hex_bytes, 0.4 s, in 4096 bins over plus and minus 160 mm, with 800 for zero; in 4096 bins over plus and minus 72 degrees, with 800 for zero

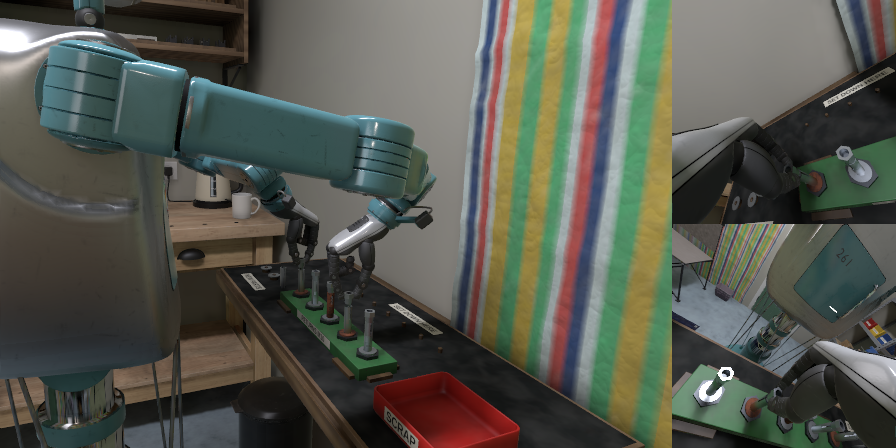R 33 303 847, 0 100 0, -99 0 -14, 4, tips 15 33 124, 16 59 126, 6 45 63. L -62 304 1051, 0 100 1, -67 0 -75, 4, tips 15 -33 124, 16 -59 126, 7 -45 62. Base. Camera 422, 1 21 98, 100 -4 0

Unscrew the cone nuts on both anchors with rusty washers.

80A8027FD8047FD85DECD7FF76681D7DE8A382980080080080080080080380385CEE17DD8A58287EF7698298008177FF800800800
